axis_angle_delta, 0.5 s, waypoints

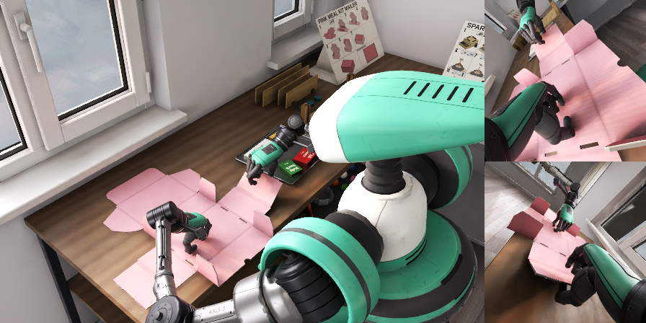R 525 -227 47, 8 30 -95, 23 92 31, 17, tips 16 22 106, 18 65 108, 6 43 74, -10 40 66, -21 39 60. L 520 44 -1, 0 -1 -100, -15 99 -1, 13, tips 17 -27 107, 17 -66 108, 6 -44 74, -10 -40 66, -21 -39 60. Base. Camera -190 661 998, 53 -60 -60, -75 -66 -1

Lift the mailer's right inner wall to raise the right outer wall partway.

right position: -0.4 0.0 0.2; rotation: 0.57 0.23 0.79 0.6; gripper: 1.2; thumb: 0.0 0.0 -0.1; index: 0.0 -0.9 0.0; middle: 0.0 0.0 0.1; ring: 0.0 0.1 0.0; little: 0.0 0.1 0.0
left position: -0.1 0.2 -1.0; rotation: 0.61 0.78 -0.17 0.5; gripper: 1.8; thumb: -0.1 0.2 0.2; index: -0.1 -0.5 0.3; middle: 0.0 0.0 -0.1; ring: 0.0 0.0 0.0; little: 0.0 0.0 0.1
base: 0.0 0.0 0.0
